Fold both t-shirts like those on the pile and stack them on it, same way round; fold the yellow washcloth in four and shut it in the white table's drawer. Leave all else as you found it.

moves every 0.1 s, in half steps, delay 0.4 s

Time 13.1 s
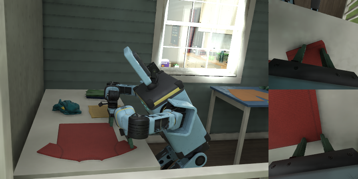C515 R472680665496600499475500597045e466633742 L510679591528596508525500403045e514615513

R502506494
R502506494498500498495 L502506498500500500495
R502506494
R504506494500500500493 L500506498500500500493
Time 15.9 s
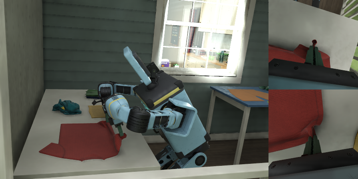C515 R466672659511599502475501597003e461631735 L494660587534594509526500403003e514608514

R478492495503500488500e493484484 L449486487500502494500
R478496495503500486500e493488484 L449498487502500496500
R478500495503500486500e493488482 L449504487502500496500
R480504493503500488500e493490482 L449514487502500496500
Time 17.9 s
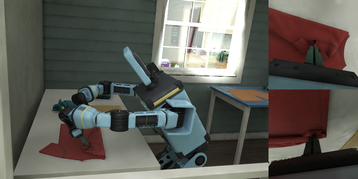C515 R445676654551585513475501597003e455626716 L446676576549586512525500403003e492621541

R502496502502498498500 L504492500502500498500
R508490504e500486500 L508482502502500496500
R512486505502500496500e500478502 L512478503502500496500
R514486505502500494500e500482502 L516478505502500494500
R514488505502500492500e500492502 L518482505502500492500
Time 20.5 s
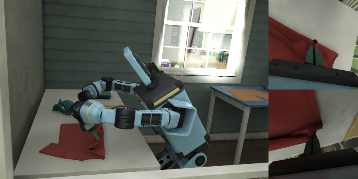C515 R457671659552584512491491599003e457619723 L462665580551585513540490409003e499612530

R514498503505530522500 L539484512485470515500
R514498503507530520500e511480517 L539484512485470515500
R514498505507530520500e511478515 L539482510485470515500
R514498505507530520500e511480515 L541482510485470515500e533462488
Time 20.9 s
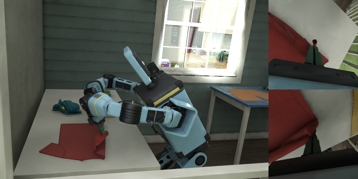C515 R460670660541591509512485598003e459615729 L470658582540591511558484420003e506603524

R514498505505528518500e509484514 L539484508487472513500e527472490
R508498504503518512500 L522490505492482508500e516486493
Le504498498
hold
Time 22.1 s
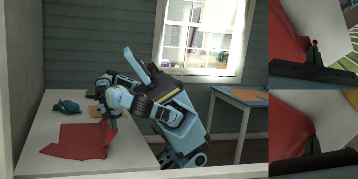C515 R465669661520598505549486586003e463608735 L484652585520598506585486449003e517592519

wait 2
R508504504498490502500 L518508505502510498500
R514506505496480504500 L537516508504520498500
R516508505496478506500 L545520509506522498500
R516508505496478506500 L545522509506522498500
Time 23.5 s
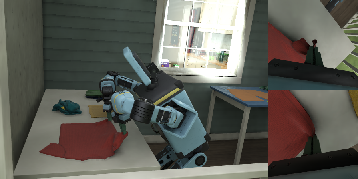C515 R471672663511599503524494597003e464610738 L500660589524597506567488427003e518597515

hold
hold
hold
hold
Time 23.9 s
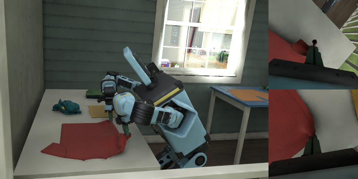C515 R472672663510599503518495598003e464611738 L503661589525597506562489423003e518599514

R492498498502512500500 L482494495498486500500e502488504
R486496497504526498500 L465490492494474500500
R482496497506532496500 L459488490492468500500
R482496497506532496500 L459488490492468500500
R482496495508532496500 L459486488492468500500
R482496495508532496500e495492488 L461488488490468501500
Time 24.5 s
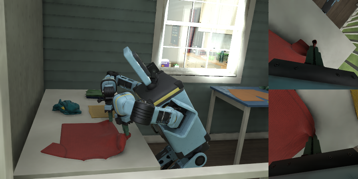C515 R472672663510599503521495598003e464610738 L501661589525597507565488425003e518598514

R482496495508532496500e498486492 L459488488490468503500
R482496497506532498500e500488492 L459488490490468503500
R484496497506532498500e498498492 L461490490492468500500
R484496495508532496500 L461494490492468500500
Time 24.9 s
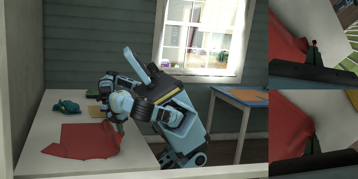C515 R468671662515599504544490589003e463610736 L493658587523597507581485443003e518595516

R484500497510532495500 L461502488492470496500
R484506499512530495500 L463512488491470490500
R484506499512530493500 L465516490491470488500
R486508497514530493500 L465520490491470488500e477504521
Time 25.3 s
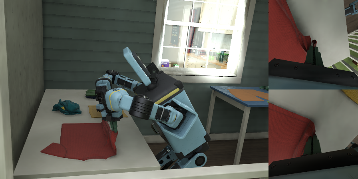C515 R464670661518598505563485576003e463608735 L484656585521598506592482465003e516593518

R486508497514530493500 L465520490493470488500e479502521
R486508499514530493500 L465520488493470488500e475510521
R486508499514530493500 L465520488491470488500
R486508499514528493500 L465520490491470486500
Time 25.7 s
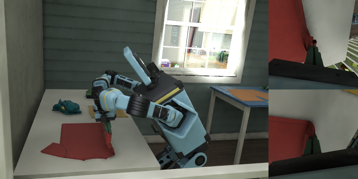C515 R461671660524597507578476558003e461608732 L476657583525597505596476487003e512594522

R486508499514528493500 L465520490491470488500
R488508499514530493500 L465522490491472488500
R488508499514530493500 L465520488491470488500
R488506499512526493500e495500484 L467520490493472488500
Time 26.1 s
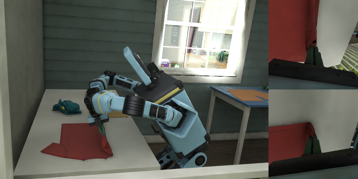C515 R458672659531595510587468537003e460609728 L468662581532594507594467510003e507595526

R492504500508516496500e497494488 L480512493496482492500
Re500494496
L500500496
hold
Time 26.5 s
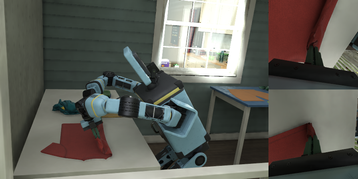C515 R455673658538592511591461514003e458610724 L460666579539592510586460532003e502599531

R498502502502500500500
hold
L500500498
hold
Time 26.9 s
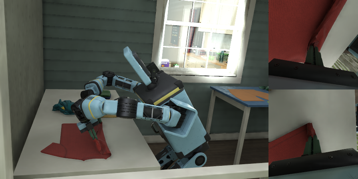C515 R454674658541591510591459506003e458609723 L458667579541590512582458539003e500601533

hold
R496502500502500498500 L496504498498500498500
R492504496502500496500 L490508499500500496500
R490504495502498494500 L486512499
R488504495504498494500 L486512499500502496500
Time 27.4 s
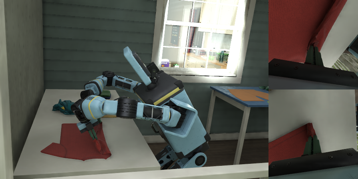C515 R453674658541591510591459506003e458609723 L458667579541590512582458539003e500601533

R488504495504500494500 L486510499500502494500
R490504495502500494500 L486510501
R488504495502498494500 L486512501500500496500
R488504493502498494500 L486510501502500496500
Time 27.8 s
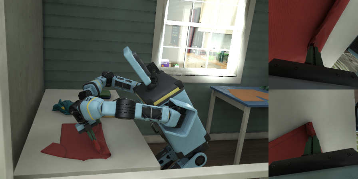C515 R452674657544589511589455506003e457610721 L455669579543590512581456539003e498603535

R488504493502500494500 L486510501502500494500
R490502493502500494500 L486510501
R492502496502500496500 L490508501500500498500
hold
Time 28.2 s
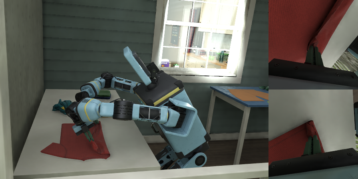C515 R449675655548587512587451505003e456611717 L452671579546588512579453539003e495606539

R500500500
hold
R500500500500500500510 L498500500500500500510
R496500500500500500509 L494500498500500498508
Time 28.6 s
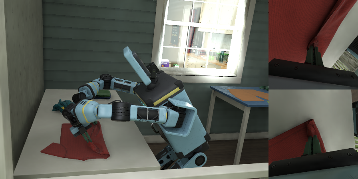C515 R447675654551585513585448504003e455613713 L450673580548587513578451538003e493609542

R490500499500500500511 L490498497500500498517
R486498497 L488498497
R486498495500500500516 L488498497500500500524
R486494495 L486496495
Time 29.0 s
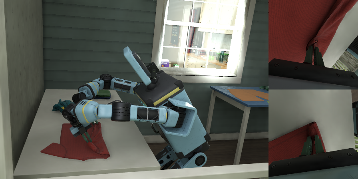C515 R447675654551585513586448504013e455613713 L450672580548587513578451538013e493609542

R484490495 L486490495498500502500
R478482495498498506503 L481482491498504508500
R472472496495496516505 L477474485499508518505e508470496
R468464494491496523500 L477466483499510524500
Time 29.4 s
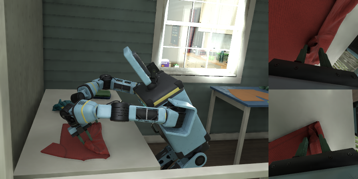C515 R444675653551585513585448504035e454613712 L447672579549586513578450538035e492611545

R466460494491496523500 L479462483499510524500
R466460496493496520500 L483462483499516522500
R466464498495496518500 L487464483497524522500
R468466498495494516500e508472504 L491464484497526522500
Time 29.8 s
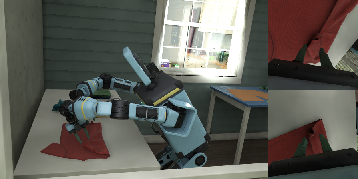C515 R439670652544589512589455507040e455611710 L442668576541590511583458535040e492608546

R468466498493494516500 L495466486497526520500
R470466498495494516500 L497466486497528520500
R470466500495494516500 L495466486497528520500
R470466498495494516500 L495466486497526520500
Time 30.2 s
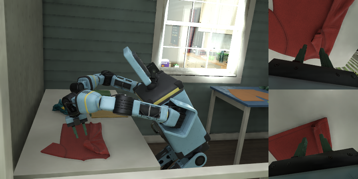C515 R431662651530595509594469512040e456606712 L439660573526596505594473523040e496601541

R468464498495494516500 L495466486497526522500e527470478
R468464498495494516500 L495464488497528522500
R468466498495494516500 L495464488497528520500
R468466498495494516500 L495466488497526520500
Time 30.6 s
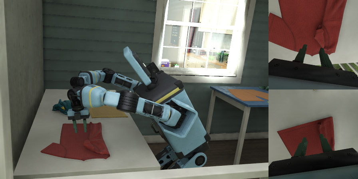C515 R425655651518598505597481518040e457601712 L438652570512599499599488504040e501594537

R470466498495494514500 L495466488497526520500
R480478499497496510500 L498476492499518512500
R492492500
hold
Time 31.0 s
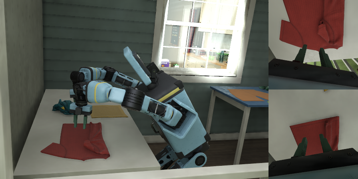C515 R418647651506600502597494523040e458598713 L437644567495600496599504483040e507589531

R500500500 L500502500500500500500
hold
hold
hold
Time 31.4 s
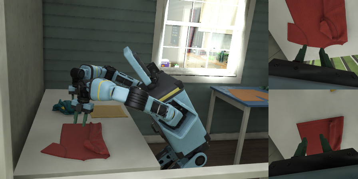C515 R414643650500600500597500525040e459596713 L437640566487599497596512473040e510587528

R494510498 L484510497496514504500
R488520499 L468520496492530506500
R484526499 L462524496490536507500
R482524499498500500497e498504494 L462524496490536507497
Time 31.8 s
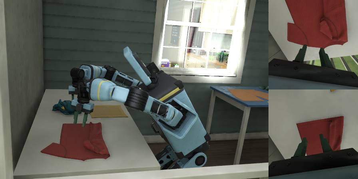C515 R414643650500600500597500525040e459596713 L437640566487599497596512473040e511587528

R484524499e498504494 L464522496490536509500
R484522499e494514492 L464524496490536509500
R486524499e494516492 L464524496490534509500
R484524499 L464524496490534507500
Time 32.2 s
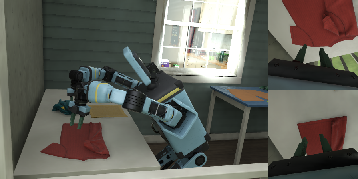C515 R412647650500600500597500525040e458598712 L430644565482598494587514453040e508590529

R484522499 L464522498490536507500
R486524499500500500497 L464524498490536509500
R486522499 L464522498490536509500
R484524499 L464522496490536509497
